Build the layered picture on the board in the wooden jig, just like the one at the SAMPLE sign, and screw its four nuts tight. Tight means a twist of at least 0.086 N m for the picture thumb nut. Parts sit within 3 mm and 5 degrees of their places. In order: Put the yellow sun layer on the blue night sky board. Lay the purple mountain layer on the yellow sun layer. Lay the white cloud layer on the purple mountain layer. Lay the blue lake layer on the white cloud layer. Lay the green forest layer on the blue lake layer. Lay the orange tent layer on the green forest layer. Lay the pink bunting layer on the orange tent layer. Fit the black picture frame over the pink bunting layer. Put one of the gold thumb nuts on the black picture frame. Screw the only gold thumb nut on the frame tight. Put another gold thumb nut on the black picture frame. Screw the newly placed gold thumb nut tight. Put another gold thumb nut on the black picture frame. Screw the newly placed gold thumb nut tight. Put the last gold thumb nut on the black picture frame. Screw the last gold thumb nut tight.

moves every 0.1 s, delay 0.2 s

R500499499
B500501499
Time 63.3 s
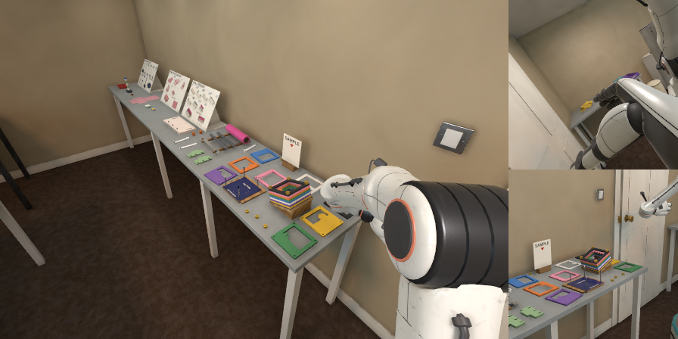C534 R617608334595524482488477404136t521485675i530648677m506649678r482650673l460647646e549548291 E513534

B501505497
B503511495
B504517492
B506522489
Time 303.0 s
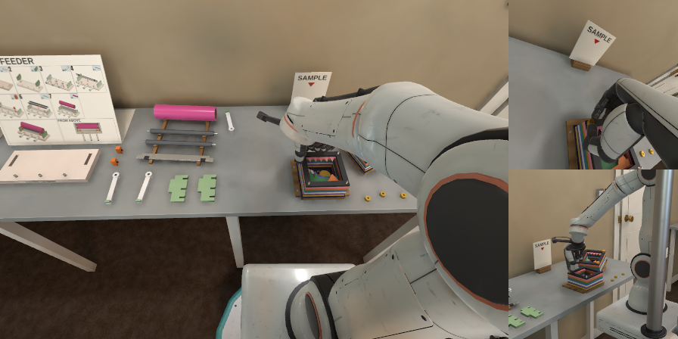C555 R541653373501600499550500587001t524551654i525585657m509562606r486557594l470555585e539529259 E500554

R499499498501530500500t500502500m500500496r500500496l500501497
R498500499500540500500t500502500i500497499m500500497l500500497
R497501499499546500500r500501498l500500498
R497501500499550500500t501504499i500497499m500500498
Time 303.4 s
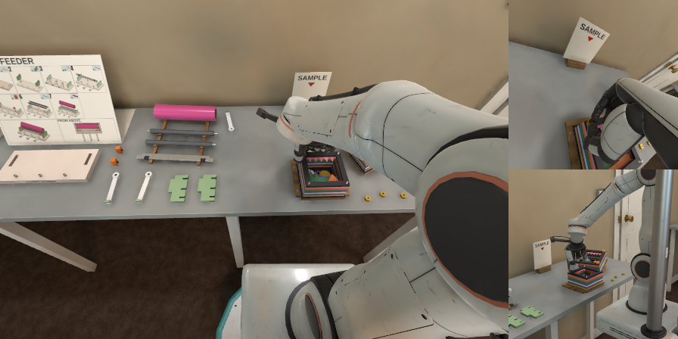C555 R541653373500600501575500566000t524551654i526582656m509562601r486557590l470556581e537529266 E500554

R497501500499553500500t501504498i500496499m500500498r500501498l500501499
R497502501499555500500t502505498i501495498m500500498r499500498l500501498
R498502501498557500500t501506498i501494498m500500498r499500498
R498502502498556501500m500500498r500501498l501500498
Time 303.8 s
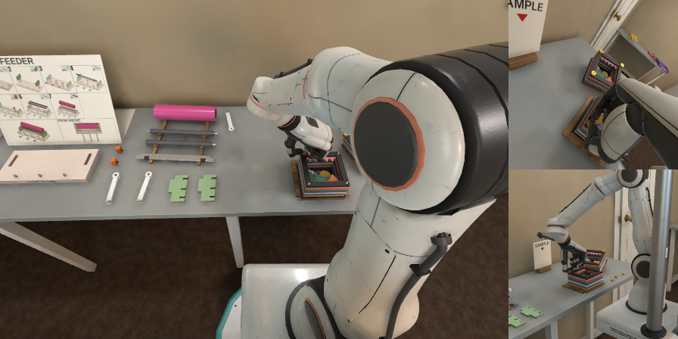C555 R540653372500600502599500483000t524552654i526583656m509562598r486558587l469557579e531534288 E500554

R498502502499556501500t501507497i501493497m500500498r500501498
R499502502499557501500t502507497i501492497m500500498r500501498l501500498
R500503502500558502500t502508496i501491496m500500497r500501498l500501498
R500503502500556502500i502491496r500501497
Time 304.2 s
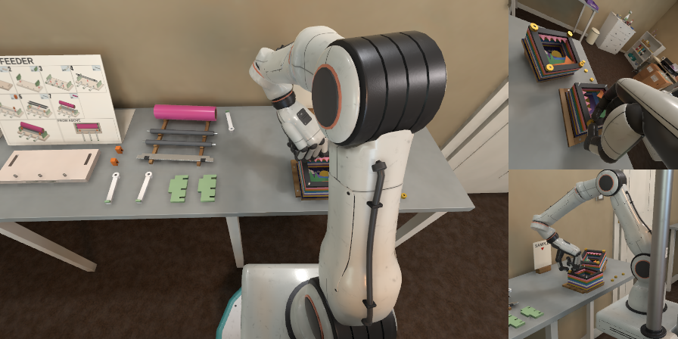C555 R539652373502600501550500413000t524552654i525583657m509562596r486559585l470557577e531543307 E500554

R501503502500556502500t502507497i502492497
R501502502501550502500t501503499i501497499m500500501r500499500
R501502501501541502500t500500501i499500500r500499502l500499501
R501502500501525502500t500499500i499502500
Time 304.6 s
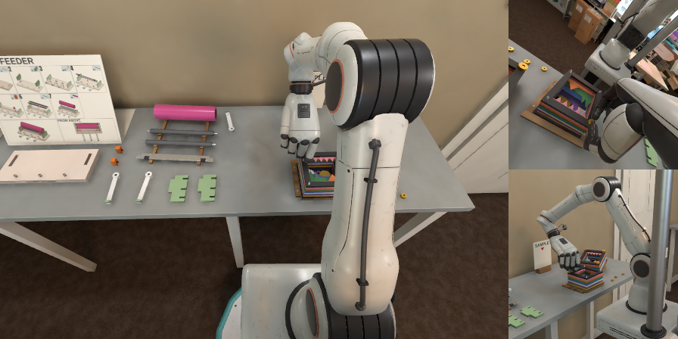C555 R539652374502600500470500405000t524552654i526583656m509562594r486559583l469558575e540546313 E500554

Rt500498500
Rt500497500i499503501
Rt500496500i500503500
R500499499500498501500t500498500i500502500
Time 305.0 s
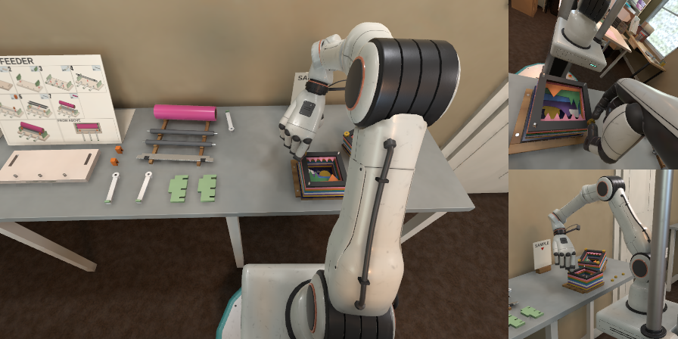C555 R539653374501600500450500413003t524550654i525585656m509562595r486559585l469557576e543546312 E500554

R500499499500485500500t501498500m500499505r500500503l501500502
R500499498500469500500m500499508r500501505
R499499498500455500500m500500508l500500502
R500499498500447499500m500500503r500500503l500500502
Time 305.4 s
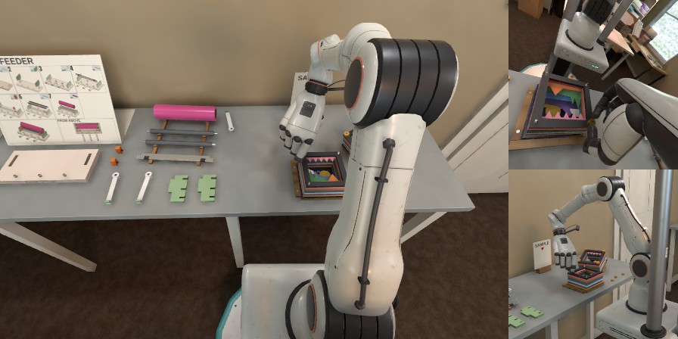C555 R539653374500600500465500406006t524547654i525587656m509562598r486559586l469557578e540546313 E500554

R499498498500443499500m499500503r499500503l500500502
R499498498500442498500r499499502l500500502
R500498498500443498500r500499502l500500502
R501499497500443498500m500501501l500500502
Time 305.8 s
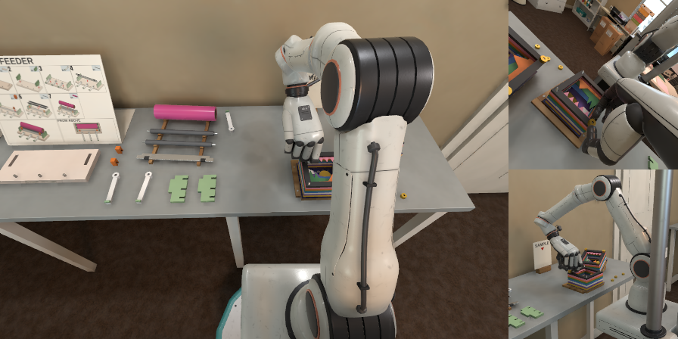C555 R539653373499600501554501416006t524546654i525587656m509561605r485559591l469557581e532542307 E500554

R502498497500443499500r500499502l501500502
R502498498500444499500
R502498499501445499500r500499501l501499501
R502498498501445499500t500501500i500498500l501499502
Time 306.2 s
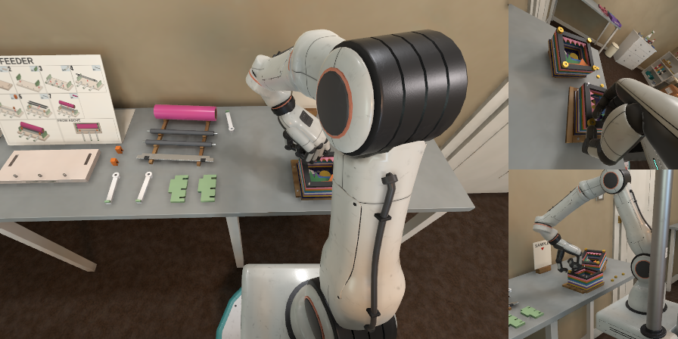C555 R540653372499600499597501476007t524546654i525587656m509562605r486558593l469557583e531534288 E500554

R502498498501448500500t500502499i500498499l501499501
R502499499501451500500t500501500i500499500
R502499500502457500500t500504500i500495500
R502498501502463500500
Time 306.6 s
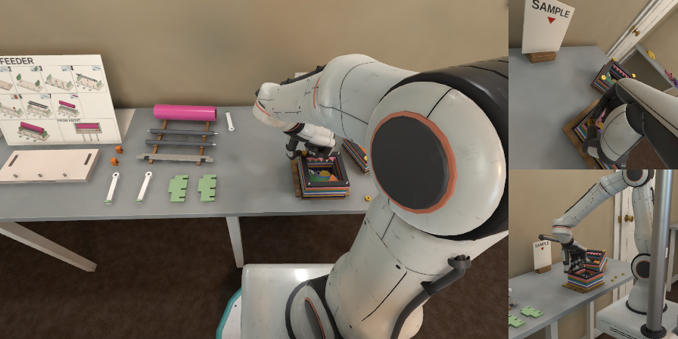C555 R541653373500600498579501561005t525548654i525586656m509562605r486557594l470556584e537529267 E500554

R501498501502476500500t500504500
R501498500502490501500t500499500i500498499
R500499499501506501500t500501499i500497498m500500498r500500498l500500498
R499500498501521500500t500502499i501496498m500500496r500501496l500500497
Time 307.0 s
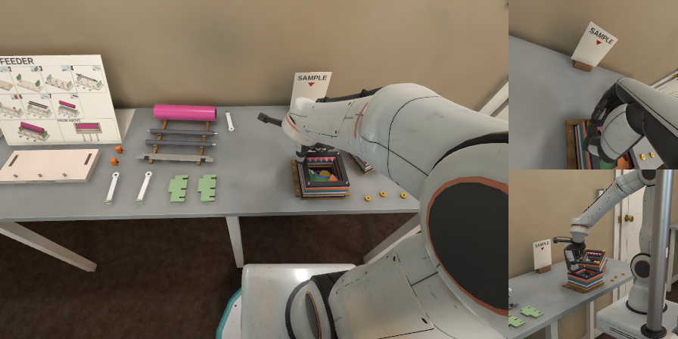C555 R541653373501600499550500586000t525551654i525583657m509562605r486557594l470556584e539529259 E500554

R498500499500534500500m500500496r500500496l500501497
R498500499500543500500m500500497r500501497
R497501499500550500500t501503499i501496499m500500498r500501498l500500498
R497501500499553500500i500495498m500500498r500501497
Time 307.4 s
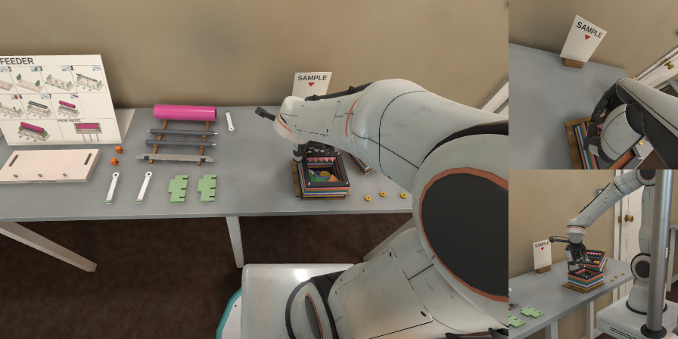C555 R541653373499600501579500562000t524551654i526582656m509562601r486557590l470556581e537529268 E500554

R497501500498555500500t501504498m500500497l501500498
R497501501498556500500t502505498i501493497m500500497r500501498l501501498
R497501501499557500500t501506498m500500497r500501498
R498502502499555501500t502506497r500501497l500501498
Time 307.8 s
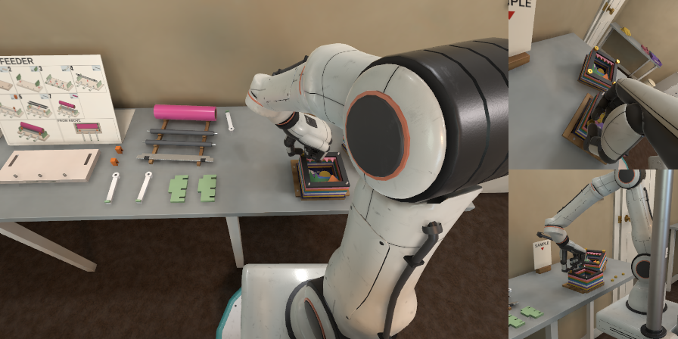C555 R540653372500600501599500485000t524551654i526582657m509562598r486558587l470556579e530534291 E500554

R498502502499555501500t502507497i502492496m500501498
R499502503499556501500i501491496m500501497r499501497l500501498
R499502503500556502500t502508496i501490495m500501497r499501497l500501498
R500502502500555502500m500500497l500501498
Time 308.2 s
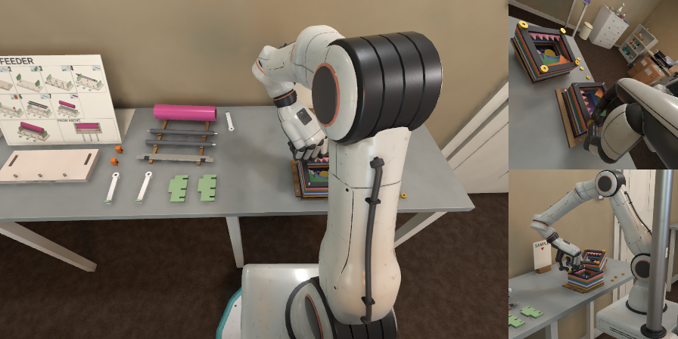C555 R539653373502600500544500410000t524552654i526582657m509563594r486559584l469558576e532543309 E500554

R500502502500553502500t501504498i501495498m500500499r500500499l500500499
R500502501501545502500t501500500i501500500m500500502r500500502l500499501
R501501501501532501500t501499500i500502501
Rt501498500i500503501r500500501
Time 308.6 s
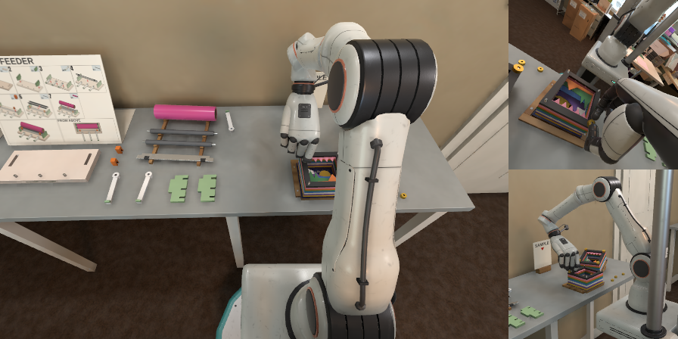C555 R539653374501600500468500405000t522551654i526581656m509563593r486560582l469558575e541546313 E500554

R501500499500503502500t500497500i499503500
Rt500497500i499503500
Rm500499502r500499502l501500502
R500499499501492500500t501499500m500498505l502498504
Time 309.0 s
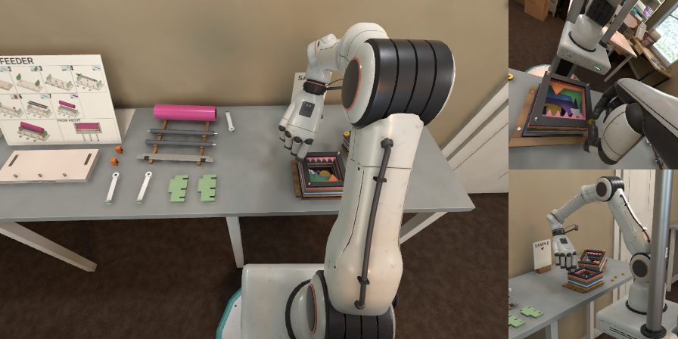C555 R539653374500600499457499410005t523548654i525585656m509563594r486560584l469558576e542546313 E500554

R500499498501478500500t501499501m500498506r500500503l501498504
R499499497500465500500m500498505r500500503l501498504
R499500498500457499500m500500503r500500503l501499503
R499500498500451499500m500500503r500500503l500500503
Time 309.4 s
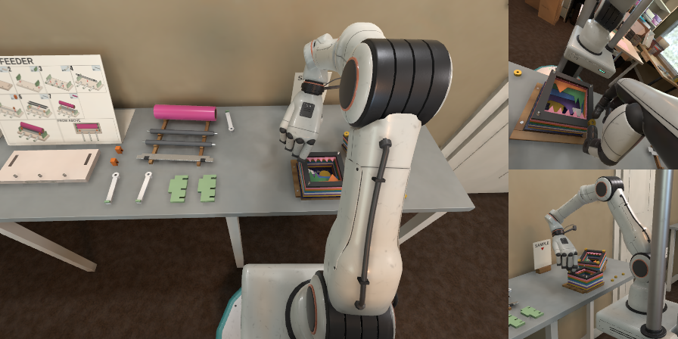C555 R539653373499600501485500401006t524547655i525587657m509560600r486559587l470555580e539546313 E500554

R500499497499451499500m500501503r500500503l500500502
R501498497500450498500r500500503l500500502
R501499498500450498500m500501502r500499502l501500502
R501499498500454498500t500502499i500499499r500498502
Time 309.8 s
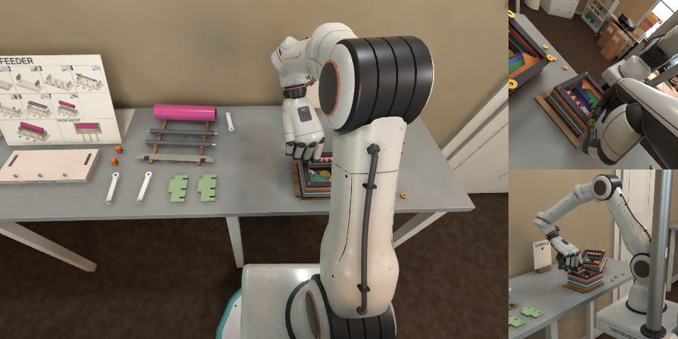C555 R539653372499600501557501418006t524547655i525587657m509561604r486559591l469555583e531542306 E500554

R502500498500460499500t501505498i501496498m500501499r500499499l501501499
R502500498500472499500t500505500i500495500m500501501r500499501l500501500
R501499499500488499500r500500501
Rt500497501i500497501l500500501
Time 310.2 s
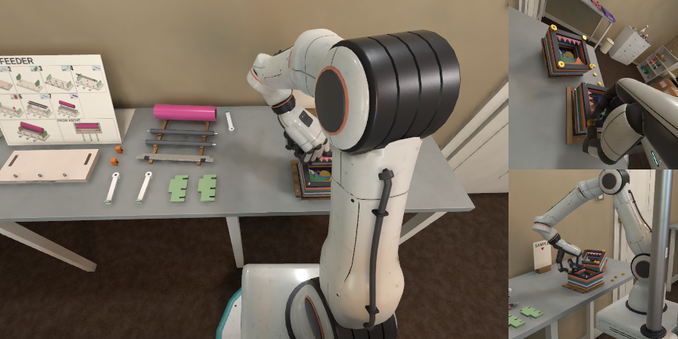C555 R540654372499600500592501460002t524549654i526584655m509562604r486557592l470556584e530536294 E500554

Rt500501498i500497498m499500499r500500499l500500499
Rm500500497r500500497l501500498
Rt500504499i500497499m500500496l501500497
R500500499500505500500r500501497
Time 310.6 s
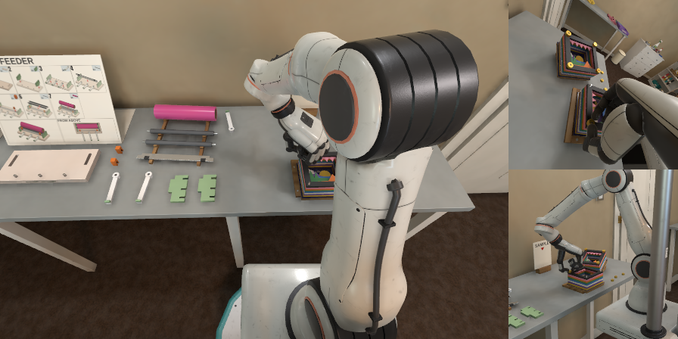C555 R540653372500600500594500465000t524550653i526582656m509562603r486557592l470556583e530536294 E500554

R500500499500514500500l500500498
R500500500500524500500m500500499
R500500500500533500500t501503499
R500501500500537500500i501497499
